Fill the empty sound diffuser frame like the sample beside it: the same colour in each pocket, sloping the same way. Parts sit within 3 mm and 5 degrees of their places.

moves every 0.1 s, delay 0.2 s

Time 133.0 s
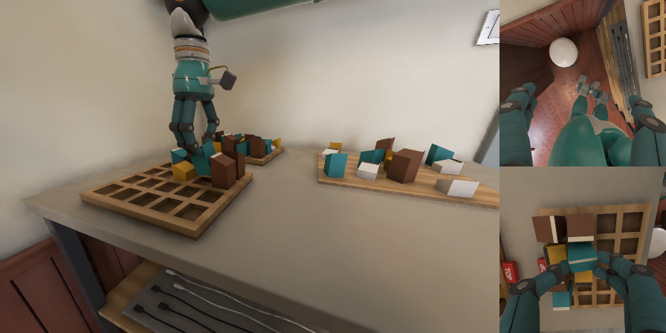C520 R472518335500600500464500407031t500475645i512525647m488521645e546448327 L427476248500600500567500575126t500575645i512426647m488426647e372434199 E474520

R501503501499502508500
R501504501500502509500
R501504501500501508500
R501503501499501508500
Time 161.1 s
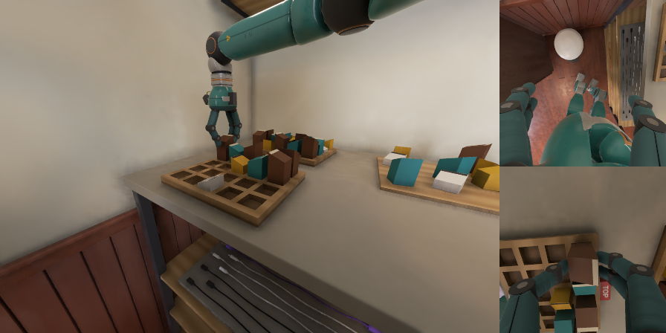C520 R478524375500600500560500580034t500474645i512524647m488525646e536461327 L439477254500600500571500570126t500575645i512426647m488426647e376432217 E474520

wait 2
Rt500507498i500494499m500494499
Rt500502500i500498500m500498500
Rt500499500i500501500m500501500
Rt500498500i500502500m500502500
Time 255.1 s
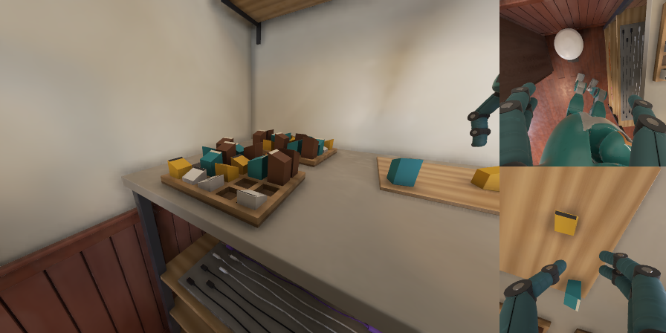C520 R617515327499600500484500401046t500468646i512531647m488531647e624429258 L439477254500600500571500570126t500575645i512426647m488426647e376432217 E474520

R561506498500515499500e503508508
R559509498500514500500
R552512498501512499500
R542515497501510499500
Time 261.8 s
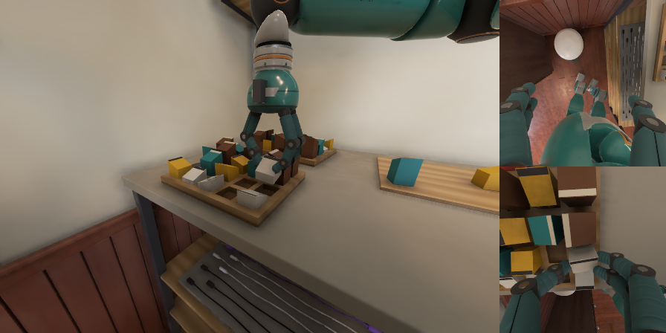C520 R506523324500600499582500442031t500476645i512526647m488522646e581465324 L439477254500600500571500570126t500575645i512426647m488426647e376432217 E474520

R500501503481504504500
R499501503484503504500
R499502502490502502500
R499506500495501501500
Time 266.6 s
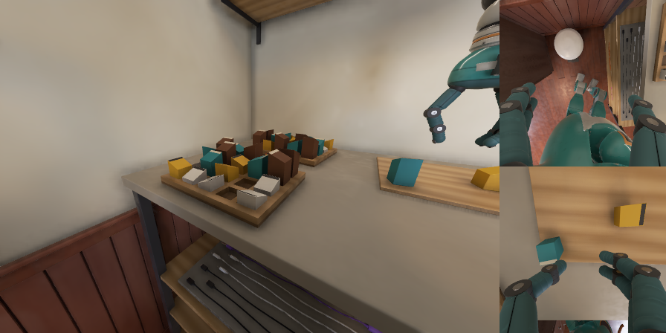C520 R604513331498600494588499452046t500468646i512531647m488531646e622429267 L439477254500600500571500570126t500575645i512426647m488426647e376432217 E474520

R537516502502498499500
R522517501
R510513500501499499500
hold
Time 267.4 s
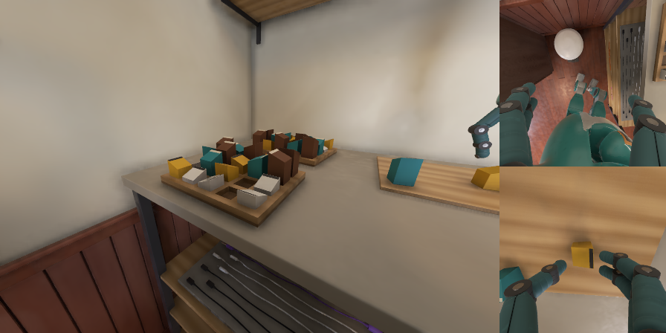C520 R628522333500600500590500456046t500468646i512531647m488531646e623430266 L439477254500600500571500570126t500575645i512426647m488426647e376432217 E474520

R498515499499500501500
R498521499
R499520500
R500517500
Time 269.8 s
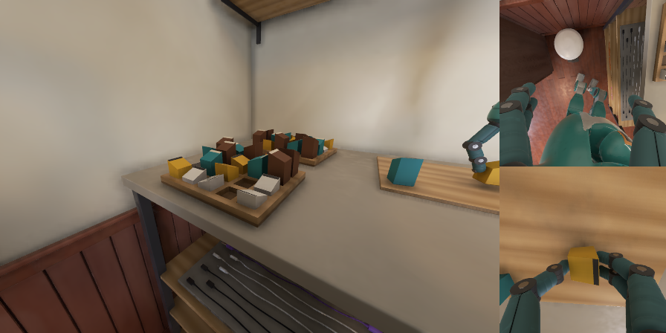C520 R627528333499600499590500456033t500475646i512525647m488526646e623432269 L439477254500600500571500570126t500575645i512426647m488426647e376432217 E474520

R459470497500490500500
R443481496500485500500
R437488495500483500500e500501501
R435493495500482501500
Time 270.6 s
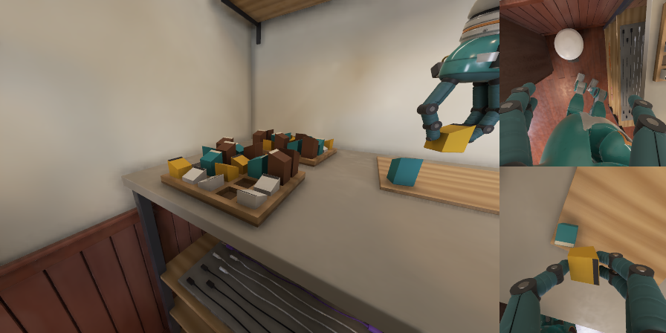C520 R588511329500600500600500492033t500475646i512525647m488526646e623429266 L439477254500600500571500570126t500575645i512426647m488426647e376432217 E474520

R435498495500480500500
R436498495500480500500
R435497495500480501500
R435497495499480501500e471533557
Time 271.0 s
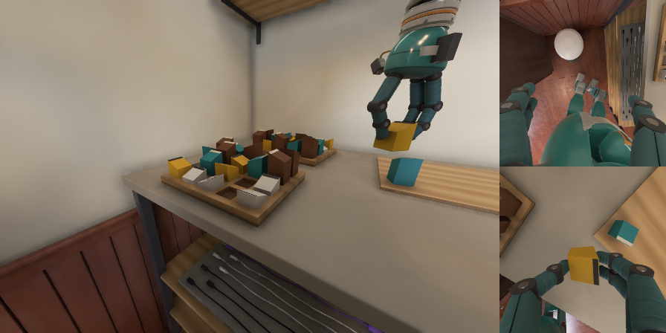C520 R560509327500600500597500522033t500475646i512525647m488526646e620436281 L439477254500600500571500570126t500575645i512426647m488426647e376432217 E474520

R435497495500480501500e462532556
R435497495500480500500e452527553
R436498494500481500500
R435498495500481500500
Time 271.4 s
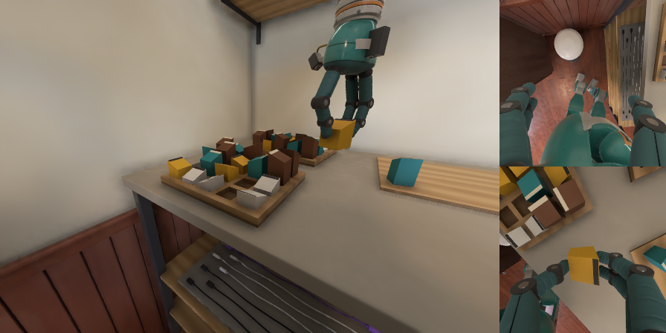C520 R533508325500600500587500550033t500475646i512525647m488526646e608449305 L439477254500600500571500570126t500575645i512426647m488426647e376432217 E474520

R435500494500482501500
R436504494500483501500
R437511495500484500500
R450521496500487500500
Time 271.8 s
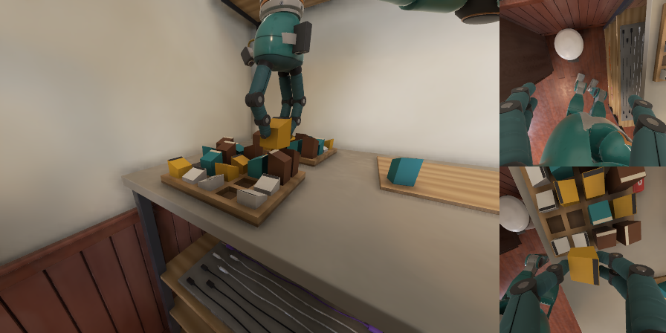C520 R505507322500600500570500572033t500475646i512525647m488526646e583459323 L439477254500600500571500570126t500575645i512426647m488426647e376432217 E474520

R473533497500493501500
R492537499500497501500
R499532500e501513499
R500522500
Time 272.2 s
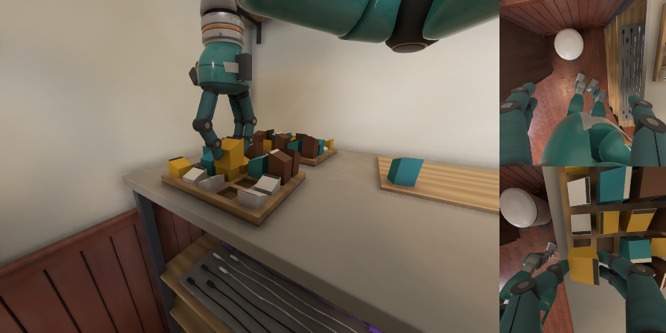C520 R488518321501600499558500581033t500475646i512525647m488526646e562467329 L439477254500600500571500570126t500575645i512426647m488426647e376432217 E474520

R500513500
R501508499
hold
hold
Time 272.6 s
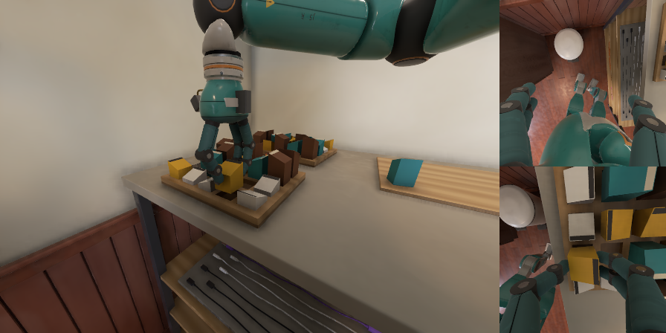C520 R488527321500600499557500582033t500475646i512525647m488526646e562472328 L439477254500600500571500570126t500575645i512426647m488426647e376432217 E474520

hold
R500502500500502500500
R500504501500503500500
R500506500
R500506500
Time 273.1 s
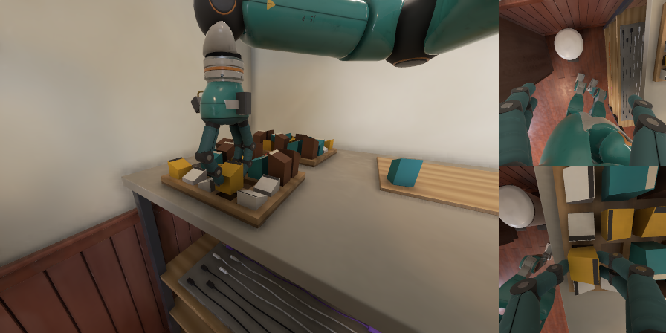C520 R488527321500600500558500581033t500475646i512525647m488526646e562472328 L439477254500600500571500570126t500575645i512426647m488426647e376432217 E474520

R500506500
R500506500
R500507500
R500507500
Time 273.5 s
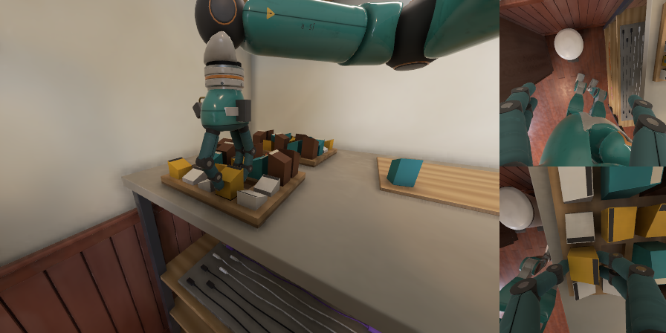C520 R488530321500600499560500580033t500475646i512525647m488526646e563473328 L439477254500600500571500570126t500575645i512426647m488426647e376432217 E474520

R500505500
hold
hold
Rt500508498i500492498m500494499
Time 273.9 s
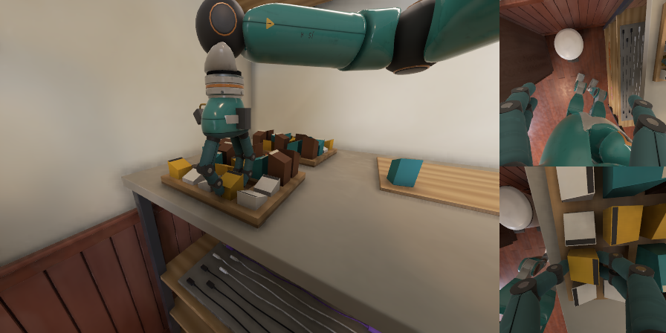C520 R488532321500600499560500580033t500475646i512525647m488526646e563475328 L439477254500600500571500570126t500575645i512426647m488426647e376432217 E474520

Rt500503499i500497499m500498499
Rt500499500i500501500m500501500
Rt500498500i500502500m500502500
Rt500497500i500503500m500503500
Rt500496500i500504500m500505500
Rt500495500i500505500
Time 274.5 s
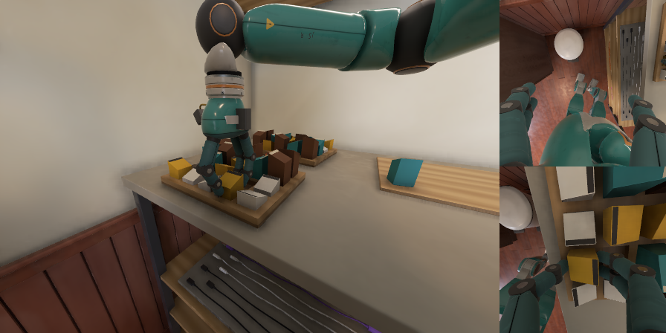C520 R488533321500600500560500580037t500473646i512527647m488527646e563475328 L439477254500600500571500570126t500575645i512426647m488426647e376432217 E474520

Ri500503500m500502500
Rt500498500
hold
R500498500
R500490500
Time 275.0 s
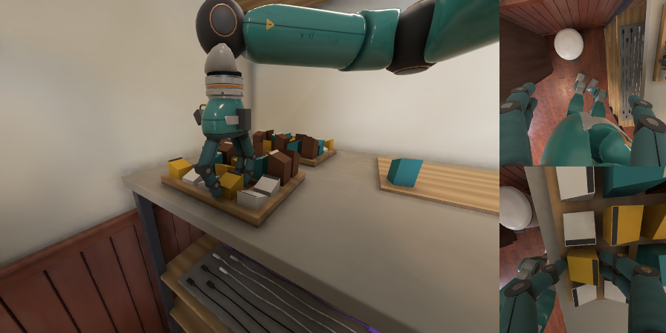C520 R488533321500600499560500580046t500468646i512531647m488531646e563475328 L439477254500600500571500570126t500575645i512426647m488426647e376432217 E474520

R500479500
R500467500
R503459501
R519460504500499500500
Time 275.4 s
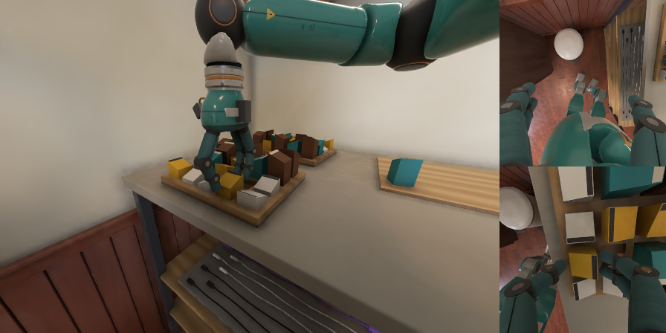C520 R488528321500600499560500580046t500468646i512531647m488531646e563473328 L439477254500600500571500570126t500575645i512426647m488426647e376432217 E474520

R537468507500497500500
R551480509500496500500
R557490511500495500500
R559496511500495499500
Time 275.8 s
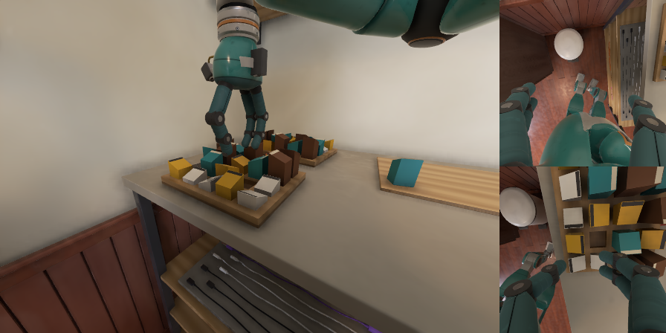C520 R496512322500600500558500581046t500468646i512531647m488531646e570464327 L439477254500600500571500570126t500575645i512426647m488426647e376432217 E474520

R560499511500495499500
R560500511500495500500e553479465
R560501511500495500500e547476460
R560501512500494499500e541472457
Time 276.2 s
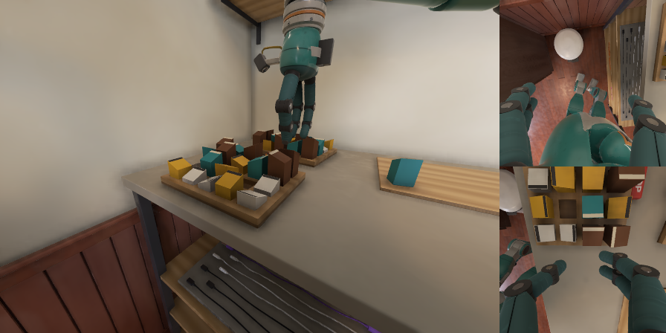C520 R521510327500600500552500585046t500468646i512531647m488531646e595458317 L439477254500600500571500570126t500575645i512426647m488426647e376432216 E474520

R560501511500494499500
R559500512500495500500
R560502511500495500500
R560504512500495499500
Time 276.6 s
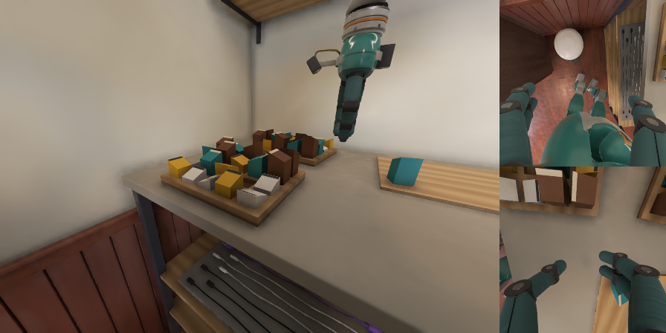C520 R546510332500600500545500589046t500468646i512531647m488531646e613446299 L439477254500600500571500570126t500575645i512426647m488426647e376432217 E474520

R558506511500495499500
R551511510500496500500
R541513508501496500500
R526515505
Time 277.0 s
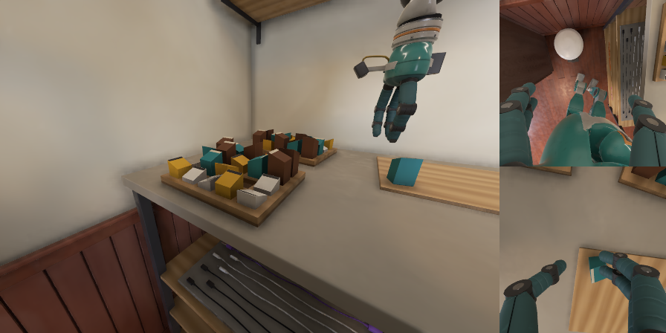C520 R571512337500600499539501592046t500468646i512531647m488531646e620437283 L439477254500600500571500570126t500575645i512426647m488426647e376432217 E474520

R513514502500499499500
R505509501
hold
hold
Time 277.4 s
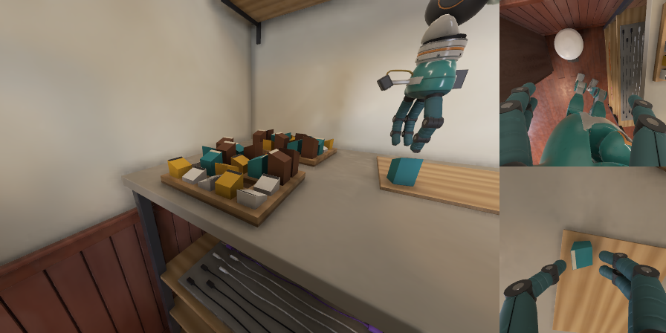C520 R584517339500600500535500594046t500468646i512531647m488531646e621434279 L439477254500600500571500570126t500575645i512426647m488426647e376432217 E474520

R500500499
R500501499
R500507499500499500500
R499513498
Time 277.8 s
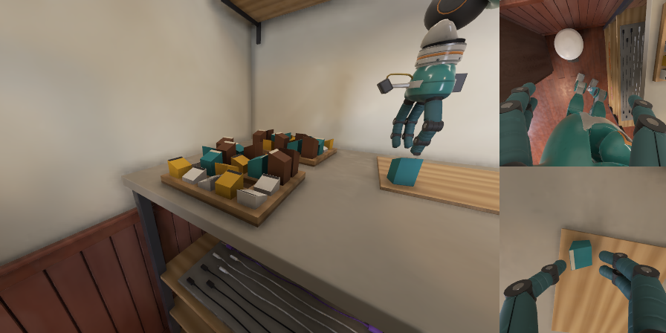C520 R584518339500600500535500594046t500468646i512531647m488531646e621435279 L439477254500600500571500570126t500575645i512426647m488426647e376432217 E474520

R499517498500499500500
R500517499
R500514499
R500510500
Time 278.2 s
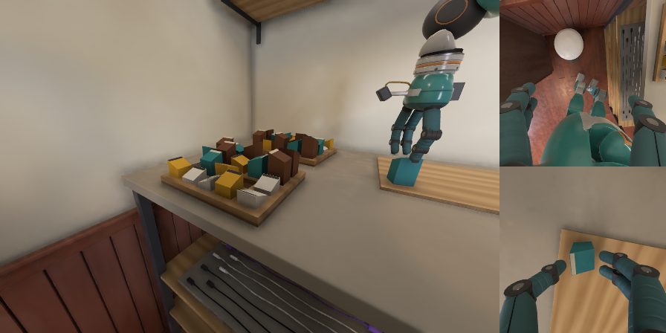C520 R584523339500600500534500594046t500468646i512531647m488531646e620435280 L439477254500600500571500570126t500575645i512426647m488426647e376432217 E474520

R500505500
hold
R500500500
hold
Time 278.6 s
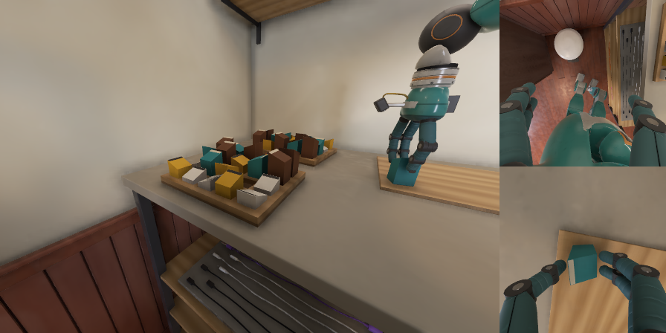C520 R584528338500600500534500594046t500468646i512531647m488531646e620436282 L439477254500600500571500570126t500575645i512426647m488426647e376432217 E474520

Rt500505499i500495499m500496500
Ri500494499m500495500
Rt500505500i500494500
Rt500504500i500495500m500495500
Rt500504500i500495500m500495500
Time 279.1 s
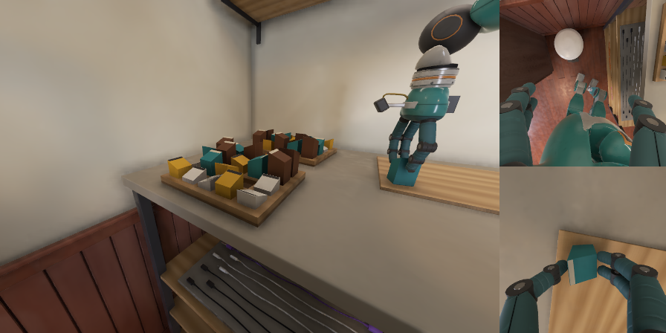C520 R584528338500600500534500594039t500472645i512527646m488528646e620436282 L439477254500600500571500570126t500575645i512426647m488426647e376432217 E474520

Rt500499500i500500499m500499500
Rt500504499i500497499m500498499
Rt500508498i500495499m500496499
R500498500t500511497i500492498m500493498
R500490500
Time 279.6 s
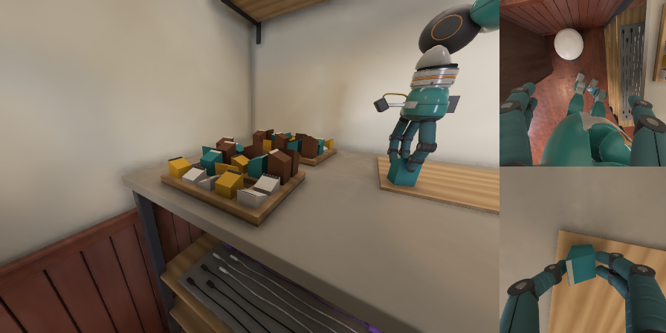C520 R584527338500600500534500594036t500472646i512525646m488526647e620436282 L439477254500600500571500570126t500575645i512426647m488426647e376432217 E474520

R497480500500501500500i500491498
R486473499500508500500m500493498
R473470498500517500500i500492498
R458473497500525500500
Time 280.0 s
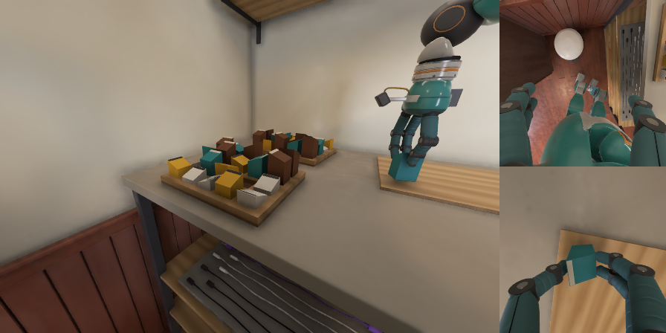C520 R583523338500600500535500594034t500474645i512525646m488525646e620435280 L439477254500600500571500570126t500575645i512426647m488426647e376432217 E474520

R447476496500531500500
R442480496500534500500
R442483496500536500500
R442485496500538501500e478526542
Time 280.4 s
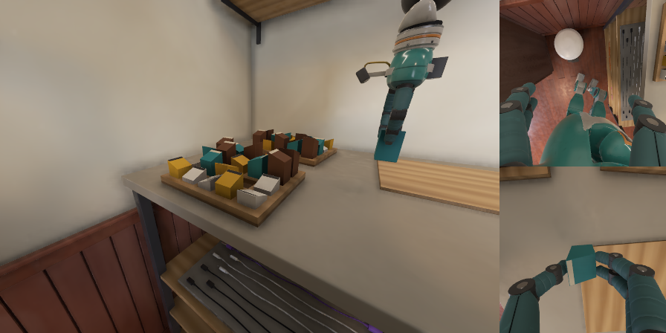C520 R567512337500600500564500577034t500474645i512524646m488525646e619438285 L439477254500600500571500570126t500575645i512426647m488426647e376432217 E474520

R442485496500538501500
R442485496500538501500
R442486496499538501500
R442487496499538500500
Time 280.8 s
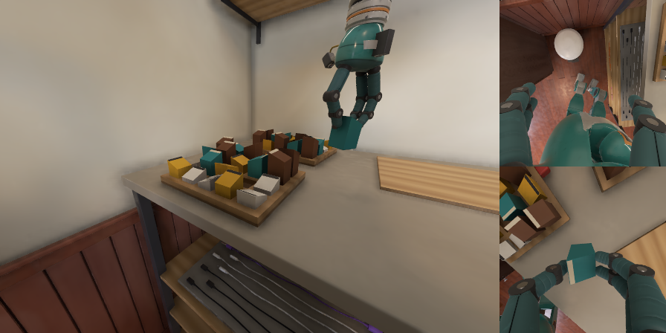C520 R542504335500600500594499534034t500474645i512524646m488525646e610449303 L439477254500600500571500570126t500575645i512426647m488426647e376432217 E474520

R441488496500537500500
R440491495500535500500e444503528
R441496495500533500500
R452514496500526500500
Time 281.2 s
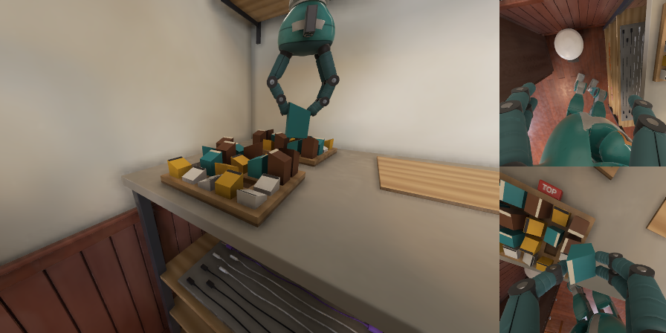C520 R518499333500600500598500480034t500474645i512524646m488525646e589456320 L439477254500600500571500570126t500575645i512426647m488426647e376432217 E474520

R467533497500518501500
R484542499500509501500
R496542500
R501534500
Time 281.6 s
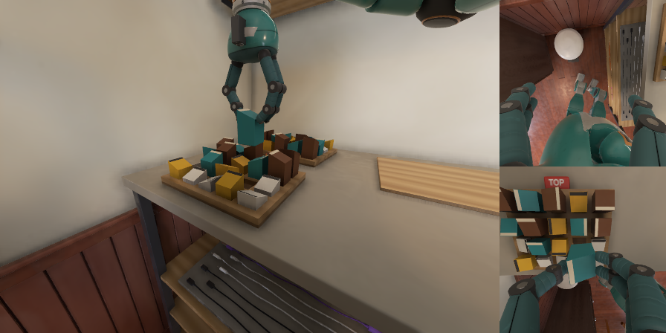C520 R497504332501600500583499445033t500474645i512524646m488525646e571460327 L439477254500600500571500570126t500575645i512426647m488426647e376432217 E474520

R501525500
R500516500
R500510500
R500504500
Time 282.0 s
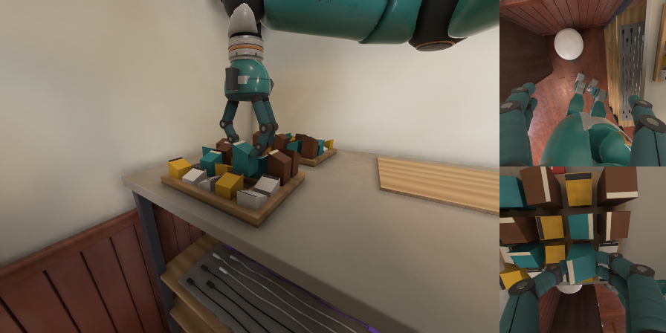C520 R496519332500600500582500443033t500474645i512524646m488525646e570467327 L439477254500600500571500570126t500575645i512426647m488426647e376432217 E474520

hold
R500500500
hold
R500500500500501500500
R500502499500502500500
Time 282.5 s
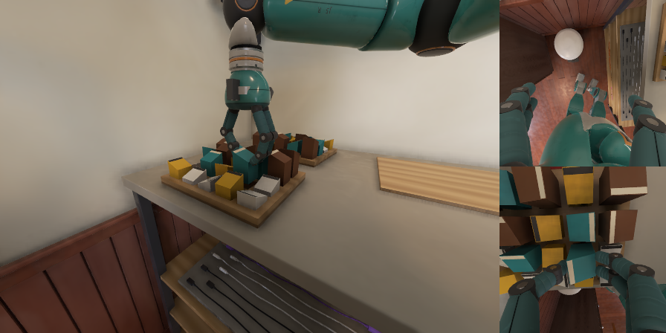C520 R496522332500600500582500443033t500474645i512524646m488525646e571468327 L439477254500600500571500570126t500575645i512426647m488426647e376432217 E474520

R500503498500503500500
R500505499
R500505500
R500506500
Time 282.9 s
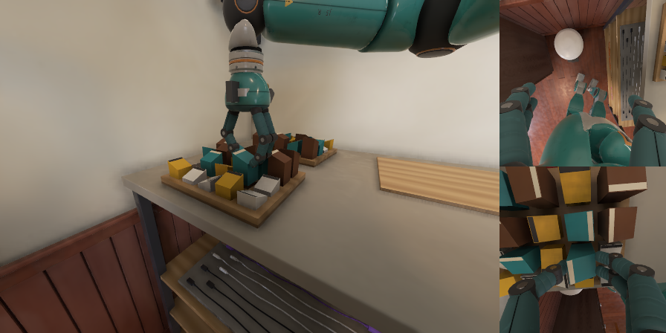C520 R496523331500600500580500440033t500474645i512524646m488525646e571469327 L439477254500600500571500570126t500575645i512426647m488426647e376432217 E474520

R500506500
R500505500
R500504500
R500503500
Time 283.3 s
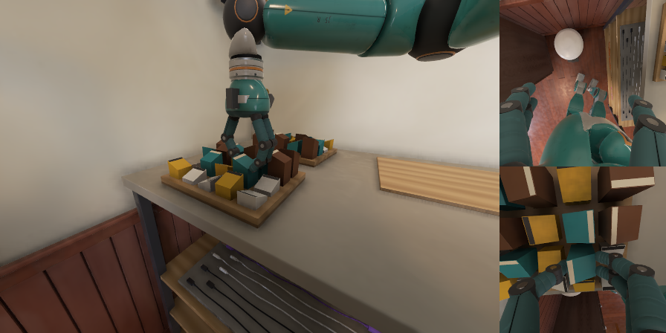C520 R496525331500600500580500440033t500474645i512524646m488525646e571470327 L439477254500600500571500570126t500575645i512426647m488426647e376432217 E474520

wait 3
Rt500505499i500496499m500497499
Rt500499500i500499500m500499500
Rt500498500i500502500m500502500
Rt500498500i500503500m500503500
Rt500497500i500504500m500504500
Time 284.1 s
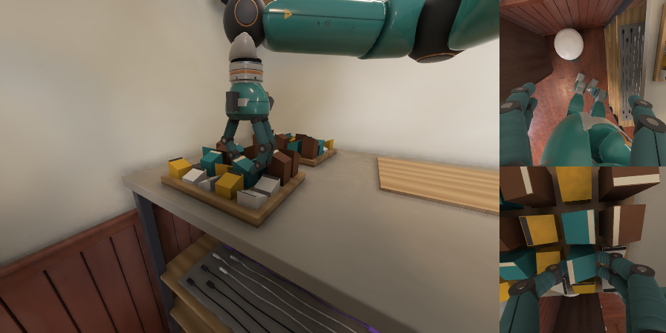C520 R496526331500600500580500440035t500473645i512525647m488525646e571471327 L439477254500600500571500570126t500575645i512426647m488426647e376432217 E474520

Rt500497500i500504500
Ri500504500m500502500
Rt500498500m500502500
R500495500
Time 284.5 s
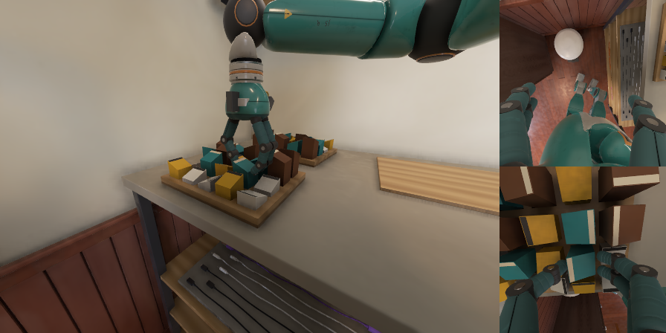C520 R496526331500600500580500440042t500470645i512528647m488529646e571471327 L439477254500600500571500570126t500575645i512426647m488426647e376432217 E474520

R500486500
R499475501
R499465503
R499469504
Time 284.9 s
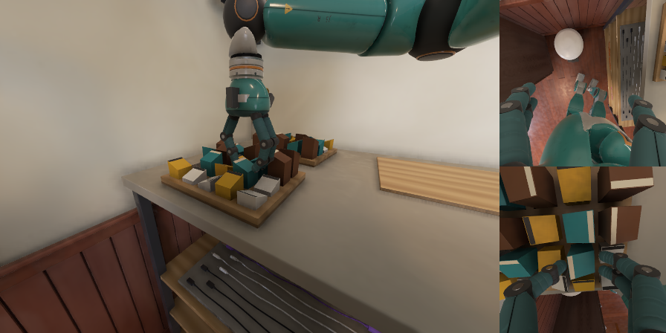C520 R496524331500600500580500440045t500468645i512531647m488530646e571469327 L439477254500600500571500570126t500575645i512426647m488426647e376432217 E474520

R499484502
hold
R500500500
hold
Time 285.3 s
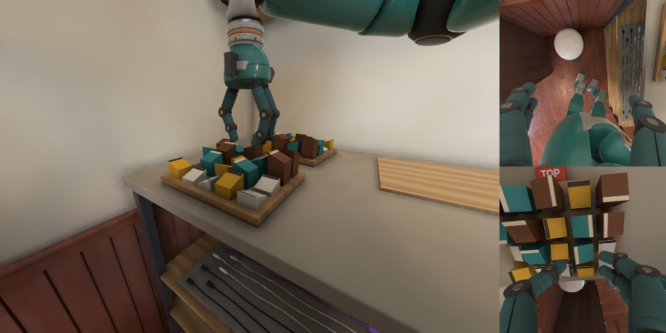C520 R495512332500600500580500440046t500468645i512531647m488531646e570464327 L439477254500600500571500570126t500575645i512426647m488426647e376432217 E474520

R499488505t500491500i500508500m500509500
R496468513t500483500i500517500m500517500e492482501
R494456518t500476500i500524500m500524500e488476501
R494457518t500473500i500527500m500526500e489472499
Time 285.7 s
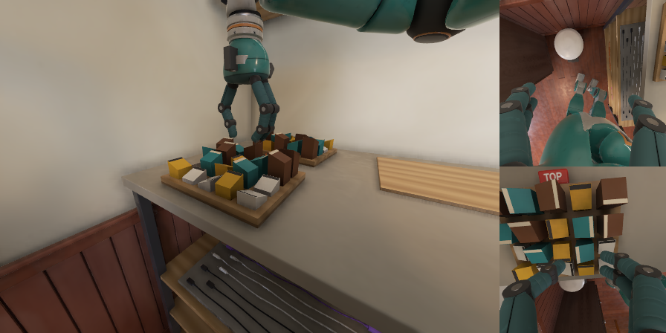C520 R495509334500600500580500440054t500464646i512535647m488535646e569464327 L439477254500600500571500570126t500575645i512426647m488426647e376432217 E474520

R496466514t500473500i500527500m500528500e492475498
R497476510t500483500i500516500m500517500
R499488506i500511499m500511499
R499494503t500495499
